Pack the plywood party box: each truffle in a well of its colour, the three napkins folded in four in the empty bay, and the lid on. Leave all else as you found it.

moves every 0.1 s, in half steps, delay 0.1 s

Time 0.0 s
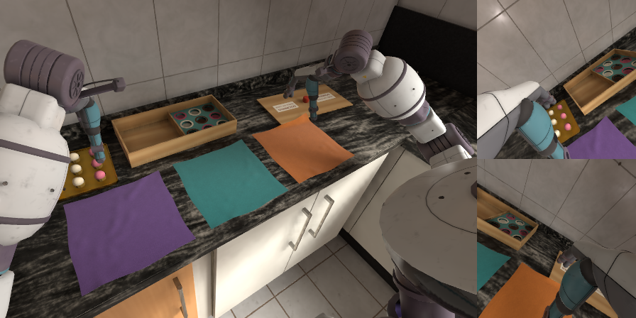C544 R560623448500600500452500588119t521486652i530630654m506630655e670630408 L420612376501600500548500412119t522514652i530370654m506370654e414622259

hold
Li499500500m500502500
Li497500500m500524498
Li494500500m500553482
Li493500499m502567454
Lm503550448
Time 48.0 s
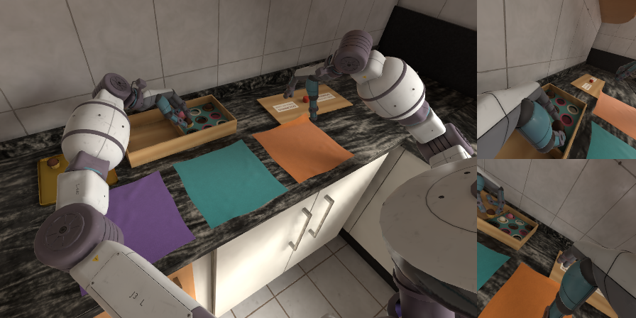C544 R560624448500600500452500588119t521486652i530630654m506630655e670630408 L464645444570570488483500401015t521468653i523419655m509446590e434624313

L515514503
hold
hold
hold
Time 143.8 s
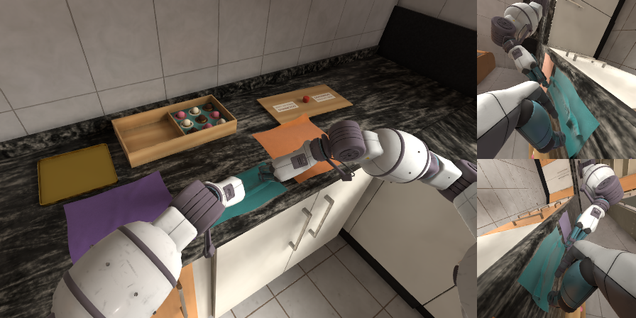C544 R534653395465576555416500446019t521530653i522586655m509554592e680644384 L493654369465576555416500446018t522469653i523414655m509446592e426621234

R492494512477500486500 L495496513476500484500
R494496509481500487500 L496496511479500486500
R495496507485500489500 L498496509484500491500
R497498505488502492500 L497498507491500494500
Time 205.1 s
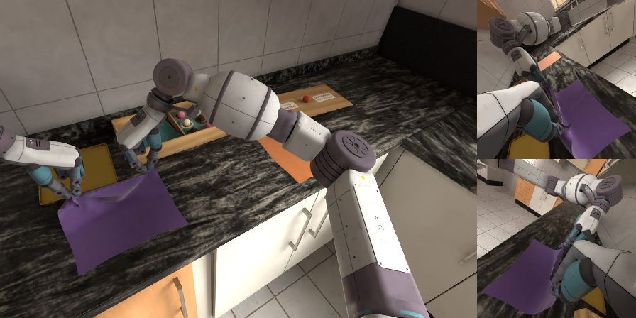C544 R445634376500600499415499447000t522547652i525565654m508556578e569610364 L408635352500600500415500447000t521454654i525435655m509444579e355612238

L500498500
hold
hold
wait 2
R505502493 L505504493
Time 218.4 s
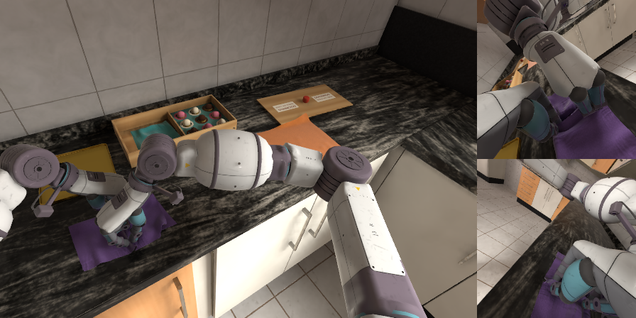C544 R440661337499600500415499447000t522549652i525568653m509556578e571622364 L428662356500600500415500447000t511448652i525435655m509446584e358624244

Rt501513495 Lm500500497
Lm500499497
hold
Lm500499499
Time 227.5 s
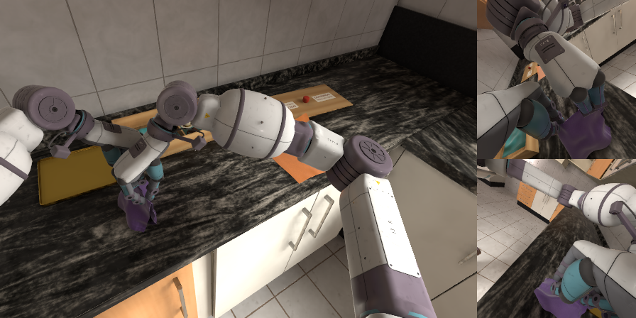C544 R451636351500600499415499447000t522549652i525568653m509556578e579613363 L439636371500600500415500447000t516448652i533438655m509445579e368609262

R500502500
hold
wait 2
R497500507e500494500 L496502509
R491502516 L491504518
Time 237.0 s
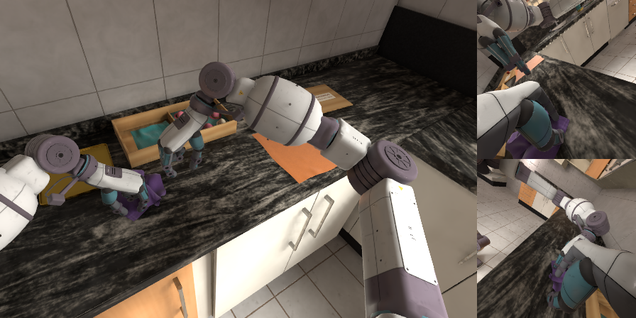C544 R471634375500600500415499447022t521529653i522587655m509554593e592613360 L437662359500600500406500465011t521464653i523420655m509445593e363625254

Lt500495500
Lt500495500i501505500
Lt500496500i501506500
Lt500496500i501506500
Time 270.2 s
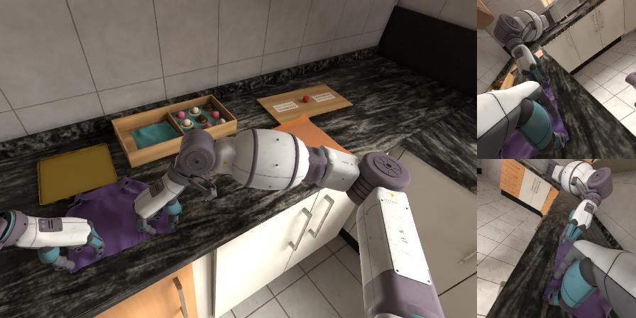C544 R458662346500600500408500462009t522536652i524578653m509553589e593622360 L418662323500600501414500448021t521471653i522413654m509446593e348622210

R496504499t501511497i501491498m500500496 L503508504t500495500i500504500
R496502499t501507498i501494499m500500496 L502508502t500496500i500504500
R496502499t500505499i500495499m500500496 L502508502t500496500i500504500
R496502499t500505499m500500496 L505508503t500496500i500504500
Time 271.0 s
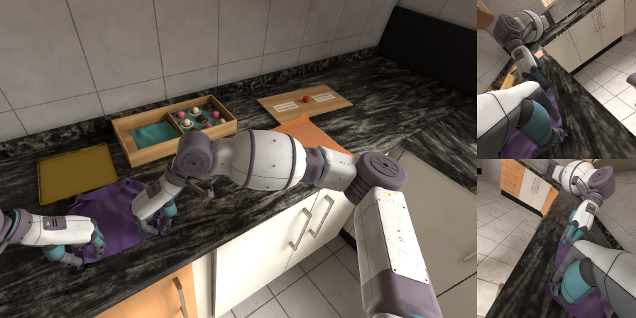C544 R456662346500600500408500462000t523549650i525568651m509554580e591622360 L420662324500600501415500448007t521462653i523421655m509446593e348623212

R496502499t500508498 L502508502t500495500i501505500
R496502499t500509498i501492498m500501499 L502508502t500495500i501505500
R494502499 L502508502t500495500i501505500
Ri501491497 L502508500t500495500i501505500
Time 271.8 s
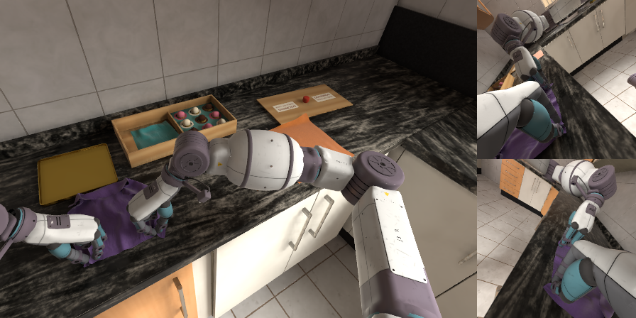C544 R455662345500600500408500462000t522551651i526565652m509556578e590622361 L421662325500600501414500448000t521452653i524430655m508446593e349623213

Ri501490496 Lt502482494i503518494
Lm500500496
Lm500500496
Li503518493m500500496
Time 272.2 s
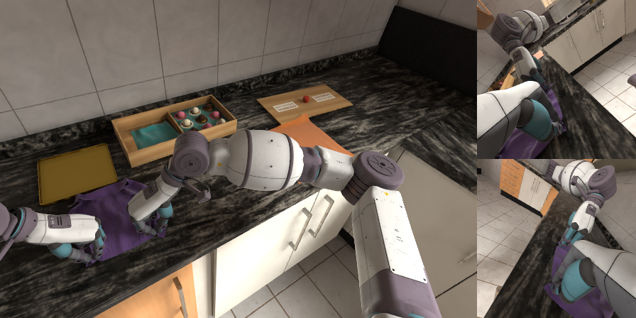C544 R455662345499600500408500462000t522551651i525565652m509556578e589622361 L421662325500600501414501448000t522451653i524431655m509446588e349623214

R500502500 L498506498m500500496
R500490502500498500500 L498494498m500500496
R501472504500496500500 L498478498m500500496
R503450504500492500500 L500452498500498500500m500500496
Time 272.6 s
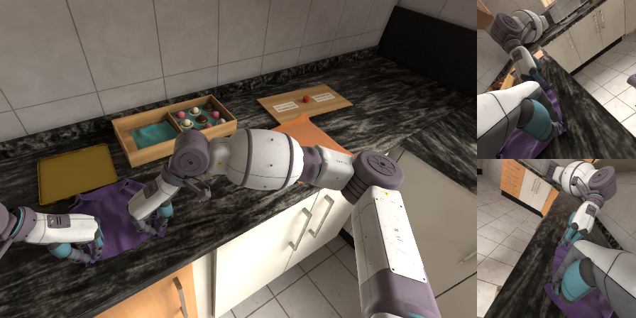C544 R455660345500600500408500461000t521551651i525565653m509556578e589622361 L421661325500600501414500448000t522451653i524431655m509446583e349623214

R507436503500488500500e495470503 L502436498m500499497
R509432502500488500500t500495502i499506502m499498515 L504430497500498500500e499466506
R511432502500490498500t500498502i499503502 L505432497m500498499
R510432500498494498500t500499502 L507432495
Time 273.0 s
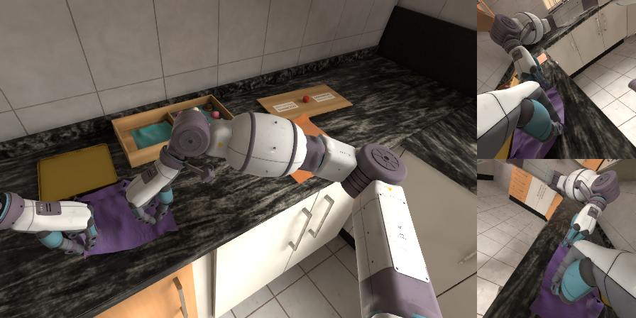C544 R456647346499600500411499454000t521549652i525568653m509554586e588616361 L422648324500600501415500447000t522451653i524431655m509445579e349618214

R512432498498494500500t500502501i500498501 L509432494
R511434496500494500500t500503500i500496500 L511432494
R512434498500494500500t500501500 L511432494e505464513
R508456498t501508498i501493498m500500498 L507456496e504472509
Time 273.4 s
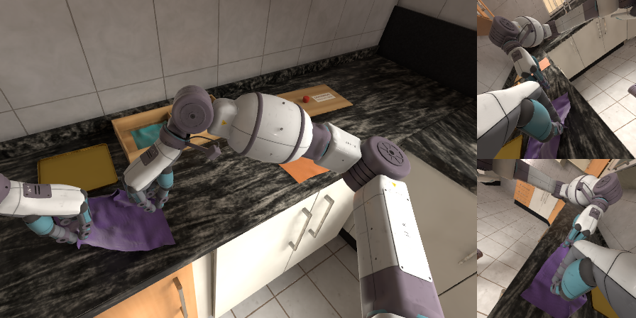C544 R459632345499600500413499450000t521550653i525567655m508554593e588611361 L424633323500600501415500447000t522451653i524431655m509444579e349613217

Rm500499496 Le500492502
R500502500t501504499i501497499
Rt500504499m501500496
Rm501500496
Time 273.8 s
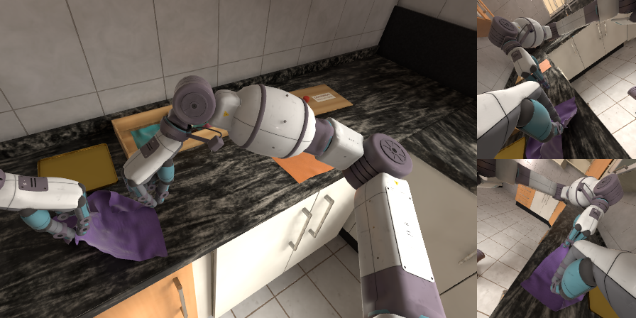C544 R460629345499600499414499449000t521551653i525567655m508553590e587609361 L424629323500600501415500447000t522451653i524431655m509444579e349609218

Rt500503499
Rm500501498
R500500500i500497499 L500500500
hold
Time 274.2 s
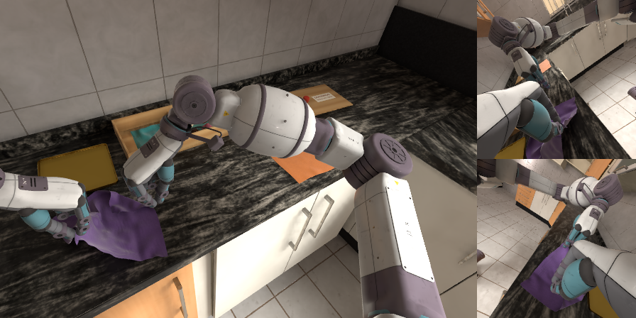C544 R460628345499600499414499449000t521551653i525567655m509554586e587608361 L424629322500600501415500447000t522451653i524431655m509444579e349609218

R499506496t500500499i500500499 L497506496
R498514488t500490500i499509500m500500503 L494512491
R496526478500498500500t500480500i498518500m500500506 L489524486
R494536469t500479500i497519500m500500507 L482534481
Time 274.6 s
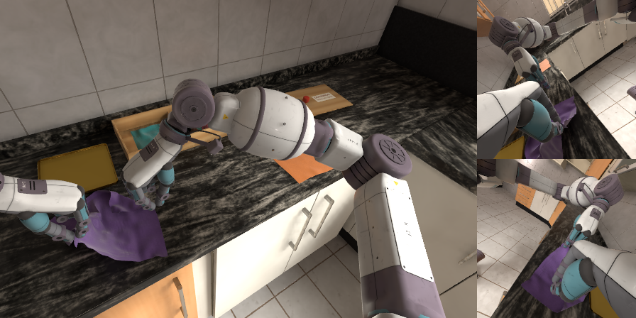C544 R459630343499600499414499449000t521546653i525571655m509554587e587609361 L423631321500600501415500447000t522451653i524431655m509444579e349610216

R493542465502498500500i498513500m500500503 L481540475
R493544465502498500500m499500502 L481538475
R495544466 L483540477
R494546471m500500501 L485542476
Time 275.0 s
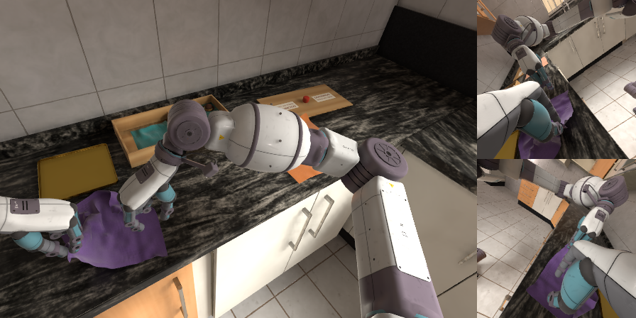C544 R458640336500600500415500448022t521529653i522587655m509554592e587612361 L419639316500600501415500447000t522451653i524431655m509444579e348614209

R491550475 L487542476e497510464
R489552478498504500500 L487542478e497508464
R491548484500506500500t500501500 L490540480e498510470
R491542487500504500500 L493536483
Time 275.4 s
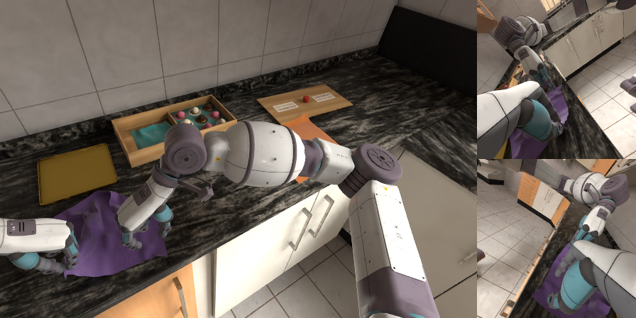C544 R456650331500600500414500449023t521528653i522588655m509554593e586617362 L417648311500600501415500447000t522451653i524431655m509444579e347617201

R494532489500502500500e500506500 L493526487
R495524493500502500500 L496520491
R497514496500502500500 L496512493
hold
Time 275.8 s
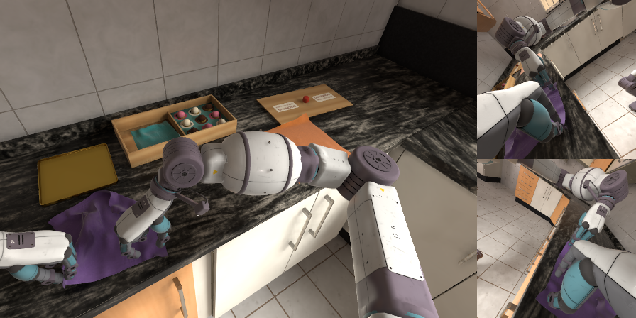C544 R455657329500600500413500451022t521529653i522588655m509554593e586619362 L415654309500600501415500447000t522451653i524431655m509444579e347619197

R500500500
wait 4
R498500502
hold
hold
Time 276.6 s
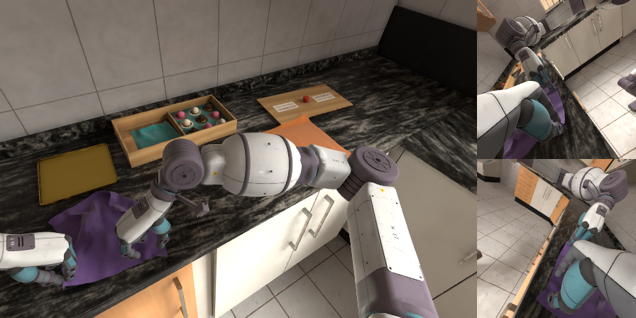C544 R454657329500600500413500451022t521529653i522588655m509554593e586619362 L415654309500600501415500447000t522451653i524431655m509444579e347619196

R500502500 Le502494502
R499510504
R498518511
R498528509
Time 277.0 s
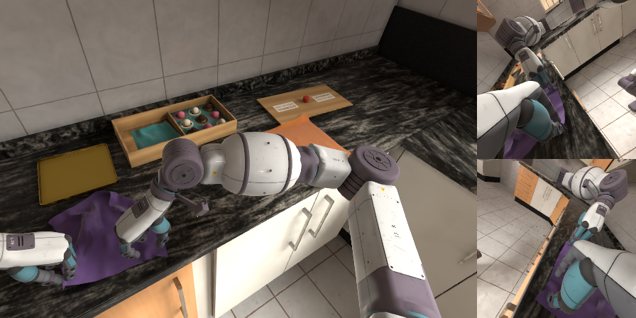C544 R454657329500600500413500451022t521529653i522588655m509554593e586619361 L415654309500600501415500447000t522451653i524431655m509444579e347618196

R497524507 L500500502
R500516502
hold
hold
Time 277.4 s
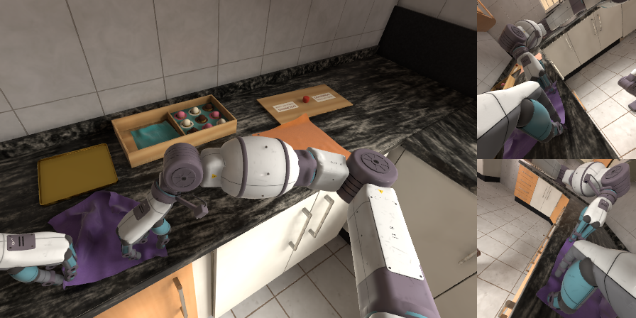C544 R454661331500600500413500451022t521529653i522587655m509554593e586621361 L415654309500600501415500447000t522451653i524431655m509444579e347618196

hold
R500508500
hold
hold
L498500502
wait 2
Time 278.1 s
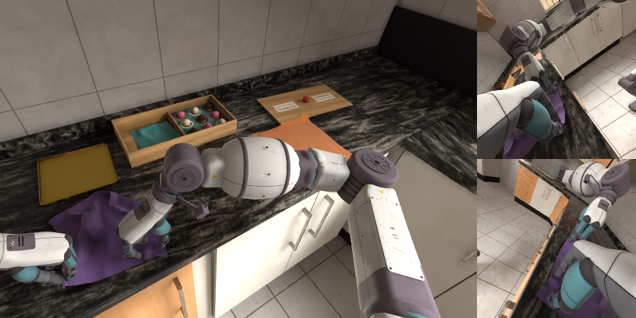C544 R454661331499600500413499451022t521529653i522587655m509554593e586621361 L415654309500600501415500447000t522451653i524431655m509444579e347618196

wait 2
R500508500t500502500i500497500
R498508498t500504500i500495500 L500502502
R496508499
R498508498t500503500i500495500
R498508498t500503500i500495500
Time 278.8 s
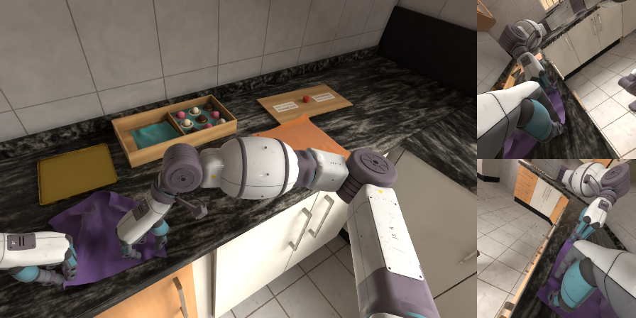C544 R453661330499600500413499451016t521532653i523584655m509554593e585621361 L415654309500600501415500447000t522451653i524431655m509444579e347618197

R498508498i501495500 L502500502
R498508498t500503500i501495500
R500508498t500503500i501494500
R499508496
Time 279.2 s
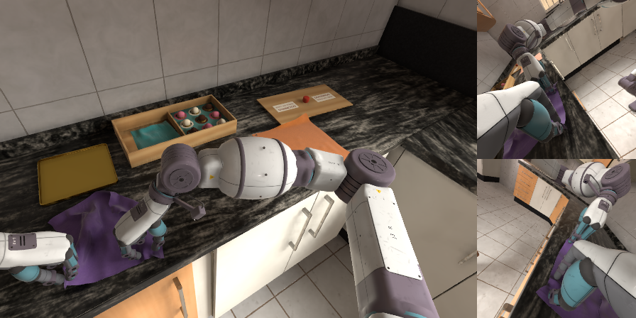C544 R452661330499600500413499451012t521535653i523580655m509554593e584621361 L416654309500600501415500447000t522451653i524431655m509444579e347618197

R499510496t500503501i501494500 L500502502
R499510496t500503501i501493500
R500510498t500504500i501494500
R500510498t500506500i501493500
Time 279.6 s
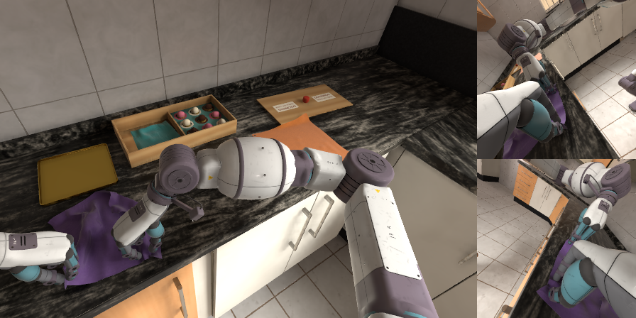C544 R451661329499600500413499451006t522538654i524575656m509554593e584621362 L416654309500600501415500447000t522451653i524431655m509444579e347619197

R499510496t500506499i501492499
R499510496t500505500i501491499
R499510496t500505500i502491499 L502502502
Ri502492498
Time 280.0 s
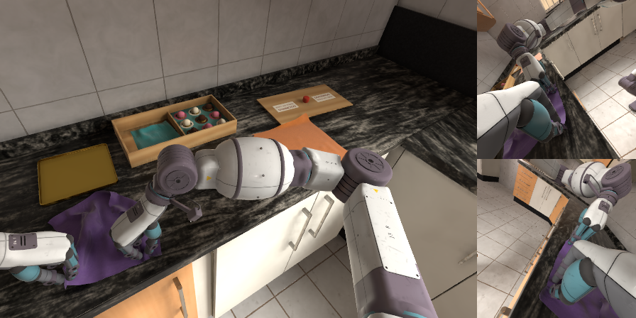C544 R450661329499600500413499451000t522544653i524569656m509554593e583621362 L416654309500600501415500447000t522451653i524431655m509444579e347619197

Rt500505500i501493498
Rt500501500i500497499
Rt501508498i501491497m500500499 L498500500
Rt502515495i503484494m500499496
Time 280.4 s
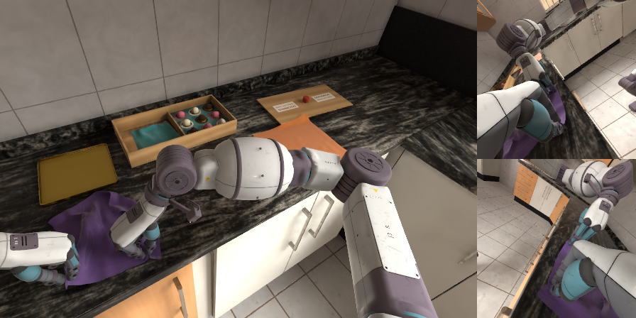C544 R451661328500600500413500451000t521546654i525564655m509554593e582621362 L416654309500600501415500447000t522451653i524431655m509444579e347619197

Rt503520493i504480492
Rm500500496
Rm500500496
Rm500500496
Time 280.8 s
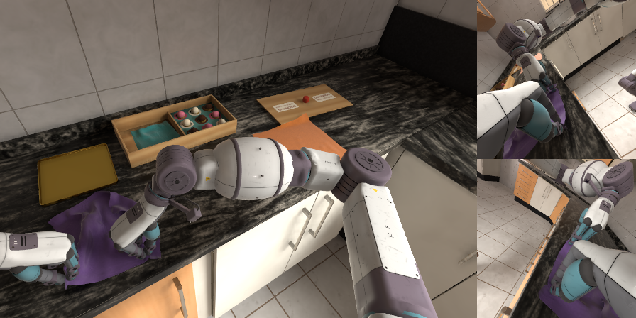C544 R451661328500600500413500451000t521546654i525562654m509554588e582621362 L416654309500600501415500447000t522451653i524431655m509444579e347619197

R500502502m500500496 L500496502
R503492504500498500500m500500496 L502490502
R503478504500496500500m500500496 L504480501
R503464505500494500500m500500496 L506472501
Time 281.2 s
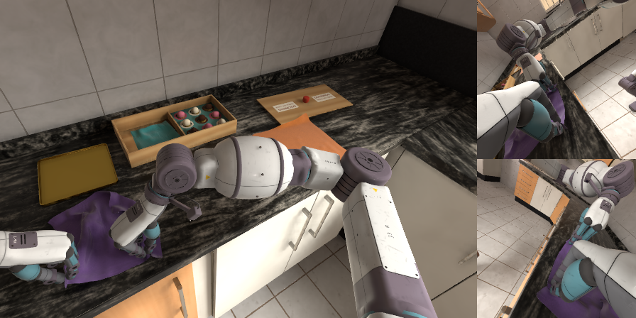C544 R451660329500600500413500450000t521546654i525562654m509554583e582621362 L416653309500600501415500447000t522451653i524431655m509444579e347618197

R503454505500494500500m500501497 L506468501
R503454505500494500500m500501498 L507468503e500482510
R505456505m500502498 L507468503
R505456507 L507468503
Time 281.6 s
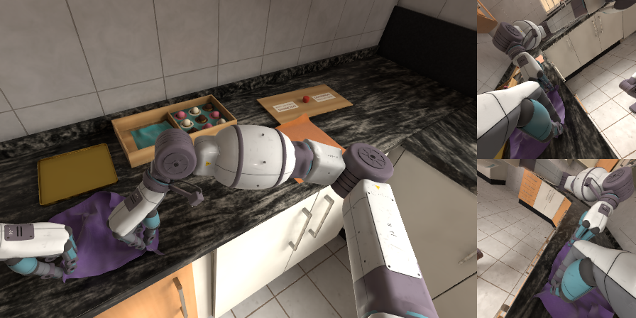C544 R452651330500600500415500447000t521546654i525562654m509555580e582617362 L418646310500600501415500447000t522451653i524431655m509444579e347616199

R505454507 L509468502
R505456505e500474500 L509470502
R507458505e502476500 L507470503
R507456505e504476499 L505468503
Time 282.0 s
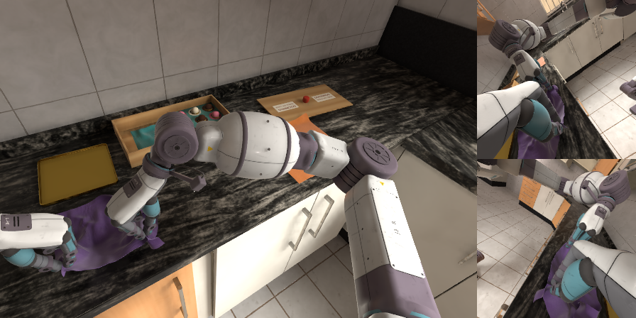C544 R453641331500600500415500447000t521546654i525562654m509556579e582613362 L419639310500600501415500447000t522451653i524431655m509444579e347614202

R505460505 L505470503
R505464505 L505476503
R505474503 L504482501
R502482502 L502486502
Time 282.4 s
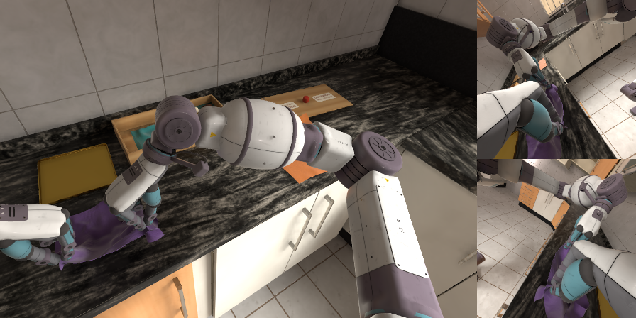C544 R454633332500600500415500447000t521546654i526562654m509556579e582609362 L420634311500600501415500447000t522451653i524431655m509444579e347611204

R500490502 L502492502
hold
L500500500
R500500500
hold
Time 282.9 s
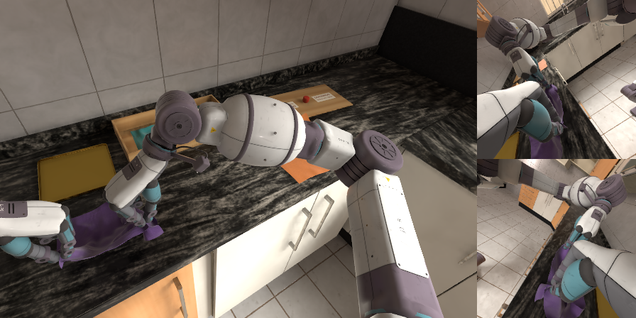C544 R454631333500600500415500447000t521546654i526562654m509556579e582607362 L421632311500600501415500447000t522451653i524431655m509444579e348611205

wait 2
R502488502 L502490502
R507474505 L505476503
R512460508 L509458506e504476520
R516450509 L514448507
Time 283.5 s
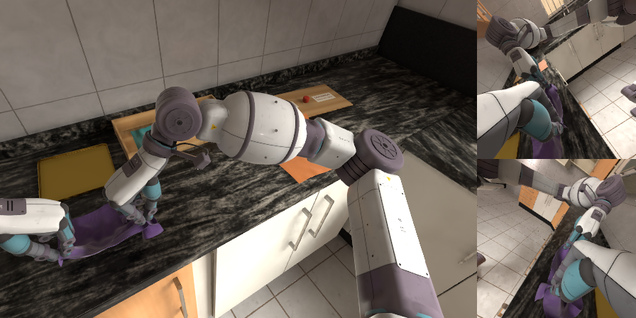C544 R455628333500600500415500447000t521546654i526562654m509556579e582606362 L421630311500600501415500447000t522451653i524431655m509444579e348610206

R516444509 L516444509
R516446509 L514446509
R515444511 L514444507
R516444511 L514446507
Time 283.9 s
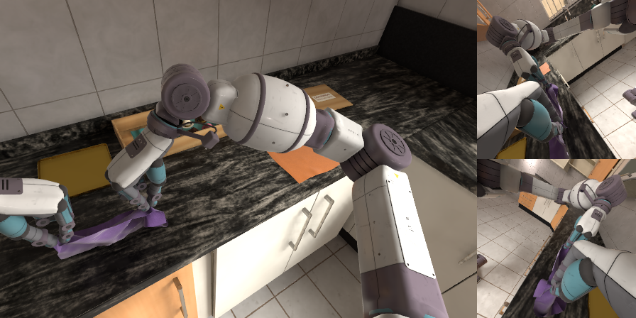C544 R458617335500600500415500447000t521546654i526562654m509556579e584601361 L424618313500600501415500447000t522451653i524431655m509444579e349605211

R518446509 L516444507
R520446506e502488500 L520446506e509466523
R522446506e509474494 L521446504
R523448504 L521448504
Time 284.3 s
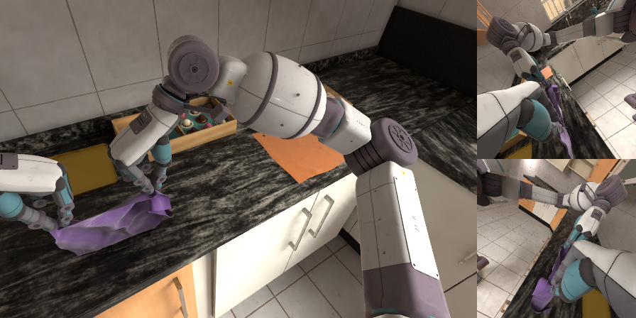C544 R462605337500600500415500447000t521546654i526562654m509556578e584597361 L427606315500600501415500447000t522451653i524431655m509444579e350599217

R521450504 L519450502
R517464505 L515464501
R511470504 L511470504
R507480503 L507480503
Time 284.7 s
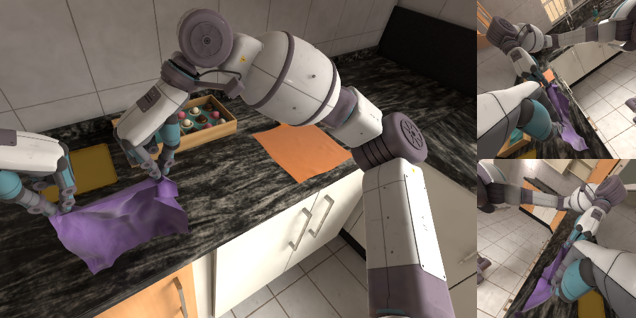C544 R467595338500600500415500447000t521546654i526562654m509556578e586592359 L432596315500600501415500447000t522451653i524431655m509444579e352593221

R504490501 L504490501
R502496500
L500500500
hold
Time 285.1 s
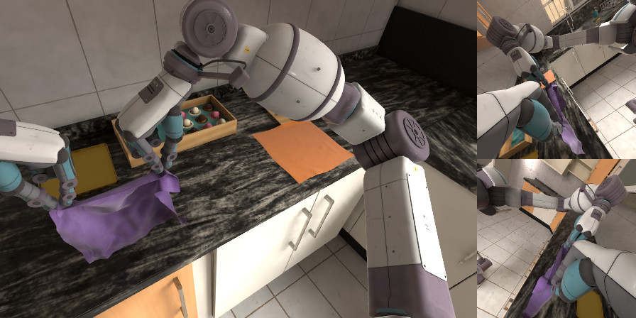C544 R468592338500600500415500447000t521546654i526562654m509556578e587591359 L433593316500600501415500447000t522451653i524431655m509444579e353592223

hold
hold
hold
hold
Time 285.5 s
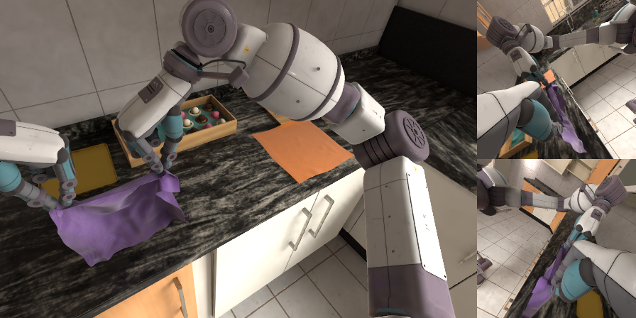C544 R468592338500600500415500447000t521546654i526562654m509556578e586591359 L432593316500600501415500447000t522451653i524431655m509444579e353592223

hold
hold
hold
hold
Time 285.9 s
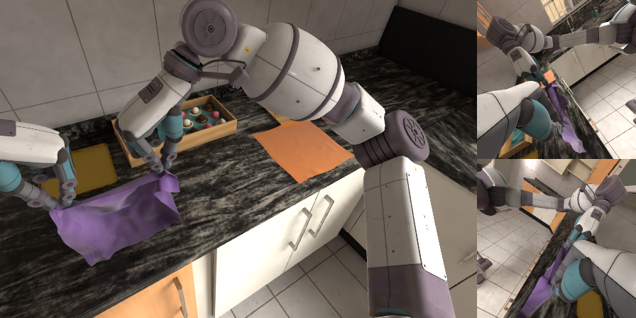C544 R468592338500600500415500447000t521546654i526562654m509556578e586591359 L432593316500600501415500447000t522451653i524431655m509444579e353592223

hold
hold
hold
hold
